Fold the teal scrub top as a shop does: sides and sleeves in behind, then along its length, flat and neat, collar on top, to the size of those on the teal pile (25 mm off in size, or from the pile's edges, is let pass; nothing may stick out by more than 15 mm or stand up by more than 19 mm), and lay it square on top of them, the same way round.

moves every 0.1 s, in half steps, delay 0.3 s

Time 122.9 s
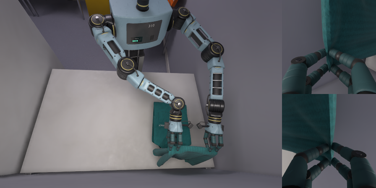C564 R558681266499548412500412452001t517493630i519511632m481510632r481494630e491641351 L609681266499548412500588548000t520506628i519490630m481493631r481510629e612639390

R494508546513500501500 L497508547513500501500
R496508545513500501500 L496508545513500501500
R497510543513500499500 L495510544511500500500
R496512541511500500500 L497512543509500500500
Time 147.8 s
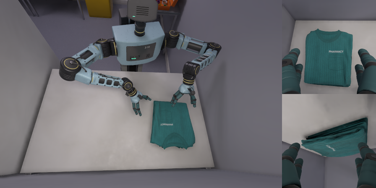C564 R523722333555577468550500587112t519434631i519566631m481566631r481434631e423647349 L581688328502580440400500496112t519566631i519434631m481434631r481566631e630665415

Re495512509 Le497518493
hold
R499502503e498508505 L499502503e498512495
hold
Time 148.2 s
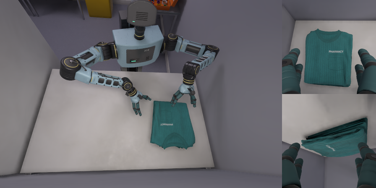C564 R523722333555577468550500587112t519434631i519566631m481566631r481434631e422650351 L581688328502580440400500497112t519566631i519434631m481434631r481566631e629668414

hold
hold
hold
hold
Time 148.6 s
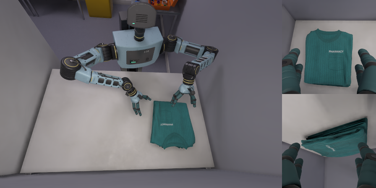C564 R523722333555577468550500587112t519434631i519566631m481566631r481434631e422650352 L581689328502580440400500496112t519566631i519434631m481434631r481566631e629670413

R503500501 L502500504 B500500499
R508500503500498500500 L507498506500498500500 B500499497
R512500503 L513498510 B500498495
R518500505500496500500 L518498512500496500500 B500497493
R525500506500496500500 L524500515500494500500 B499496491
R532498508499494498500 L532500518500494500500 B499495489
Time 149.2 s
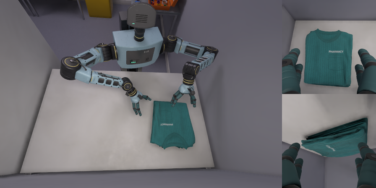C564 R523722333555577468550500587112t519434631i519566631m481566631r481434631e422650352 L581689327502580440400500497112t519566631i519434631m481434631r481566631e629670413

R537498510499492498500 L538498522500494500500 B500494487
R542500510500492500500 L545498526500492500500 B500493485
R548500509500492500500 L549500526500492500500 B499493483
R551500512500490500500 L553500531499490498500 B499492482
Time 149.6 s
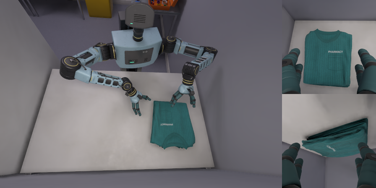C564 R522722333555577467550500586112t519434631i519566631m481566631r481434631e421650353 L580689327502580440400500497112t519566631i519434631m481434631r481566631e627671413

R557498514499490498500 L558498536499490498500 B499492480
R561498514499488498500 L563498538500490500500 B499491479
R565498513499488498500e563494483 L565500537500488500500 B499491479
R567500514500488500500 L569500537500488500500 B499490478
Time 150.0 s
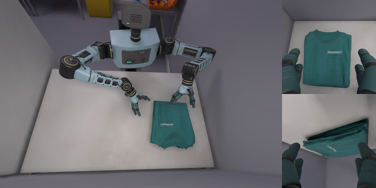C564 R521723333555577467551500586112t519434631i519566631m481566631r481434631e421649353 L579689327502580440400500497112t519566631i519434631m481434631r481566631e625672413

R568500515500488500500 L570500539502488499500 B499490477
R569498517500488500500 L572498542502488499500 B499490477
R571498516499488498500 L572498542502486499500 B499490477
R571498516499488498500 L573498542500486500500 B499490476
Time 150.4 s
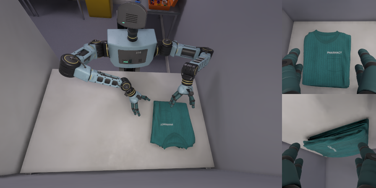C564 R521723332555577467551500586112t519434631i519566631m481566631r481434631e421648355 L579689326501580440400500498112t519566631i519434631m481434631r481566631e622674415

R571498516499488498500 L573498540500486500500 B499490477
R568498515499488498500 L573498540499488498500 B499490477
R568498515500488500500e561504490 L570498539499488498500 B499491478
R566500514500488500500e558504492 L567498538500488500500 B499491479
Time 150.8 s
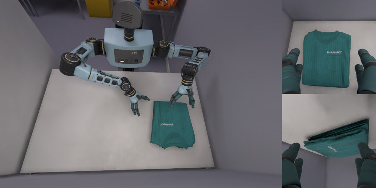C564 R521722332555577467551500586112t519434631i519566631m481566631r481434631e421649358 L578689326501580440400499498112t519566631i519434631m481434631r481566631e618675417

R563498513500488500500e556506493 L565500537502488499500 B499491480
R560498512499490498500e550508493 L562500536502490499500 B499492481
R553498511499490498500e545510493 L556498532500490500500 B499493482
R551500510499490498500e541512493 L553498531500490500500 B499493484
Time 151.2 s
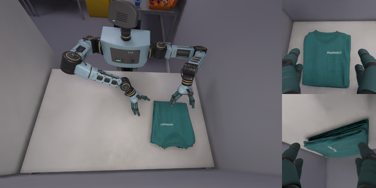C564 R521723332555577467551500586112t519434631i519566631m481566631r481434631e421650361 L579689326501580440400500498112t519566631i519434631m481434631r481566631e613676420

R546500510499492498500e537512494 L547498527500492500500 B500494486
R540498511499492498500e533508496 L539498524499492498500 B500495487
R535498509e529508496 L535498519 B500495489
R529498507500494500500 L530498517500494500500e501508522 B499496491
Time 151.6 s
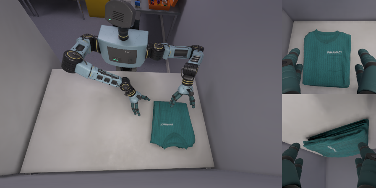C564 R521723332555577467551500586112t519434631i519566631m481566631r481434631e421651363 L579689326501580440400500498112t519566631i519434631m481434631r481566631e609677422

R521498508 L523498516 B499497493
R516498506 L516500512500496500500 B500498495
L510500509
hold
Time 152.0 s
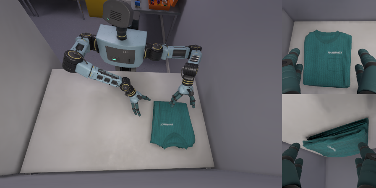C564 R522722333555577467551500586112t519434631i519566631m481566631r481434631e421652365 L579689327501580440400500498112t519566631i519434631m481434631r481566631e606678423

hold
R499498503
hold
hold
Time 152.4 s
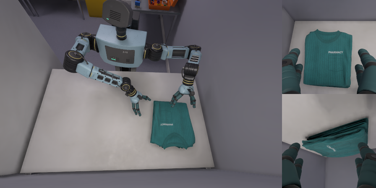C564 R523723333555577468551500586112t519434631i519566631m481566631r481434631e422653365 L580689327502580440400500497112t519566631i519434631m481434631r481566631e606679423

hold
L499498498503494503500t500494500i500506500m500506500r500494500
L499498494504486505500t500487500i500512500m500512500r500488500
L499500487508480507500i500512500m500512500r500488500
L499502483509476509500t500488500i500511500m500511500r500489500
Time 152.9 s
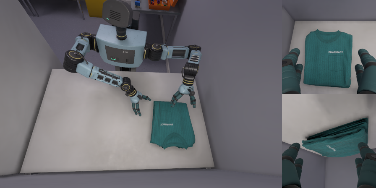C564 R523722333555577468551500586112t519434631i519566631m481566631r481434631e422653365 L580689327502580440400500496112t519565631i519435631m481435631r481565631e606678423

L500504480511472510500t500488500i500511500m500511500r500489500
L500504480511470510500t500488500i500511500m500511500r500489500
L501508478512468512500t500488500i500511500m500511500r500489500
L502512475512466512500t500488500i500511500m500511500r500489500
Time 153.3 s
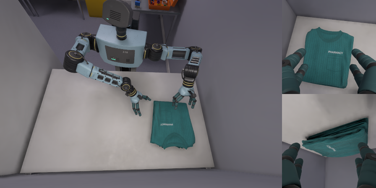C564 R523722333555577467551500586112t519434631i519566631m481566631r481434631e422653365 L581689324505583444401495484085t519549631i519448631m481449631r481551631e606677417

L500514471513464514500t500495500i500511500m500511500r500489500
L500518470515462515500t500495500i500504500m500504500r500496500
L501522467515460515500i500505500m500505500r500495500
L502526464515460515500i500503499r500497499
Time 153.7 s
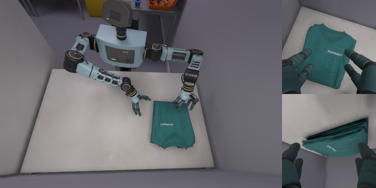C564 R523722333555577467551500586112t519434631i519566631m481566631r481434631e422653365 L582691320508587452407490465059t519536631i519461632m481461631r481539631e606676409

L501530462515458515500t500492499i500512498m500512498r500488498
L500534461515458515500t500497499i500504499m500504499r500496499
L501538458516458517500t500501500i500500501m500500499r500500501
L501540458516458517500i500496501m500496501r500504501
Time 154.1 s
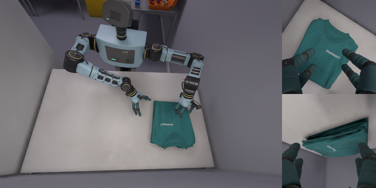C564 R523722333555577467551500586112t519434631i519566631m481566631r481434631e422653365 L582696314510592463418486444050t519533631i519466631m481467631r481533631e604675399

L500544456516456517500
L500546456515456515500
L502548455515458515500
L502550455515458515500
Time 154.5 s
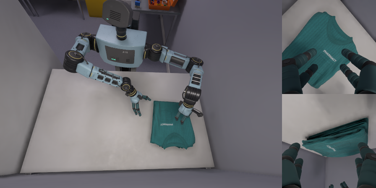C564 R523722333555577467551500586112t519434631i519566631m481566631r481434631e422652365 L583703307508596474436485425050t519533631i519467631m481467631r481533631e601676389

L502552455515460515500
L501552458513460514500
Re502502499 L502552460513462514500e464504448
L500552461512464512500
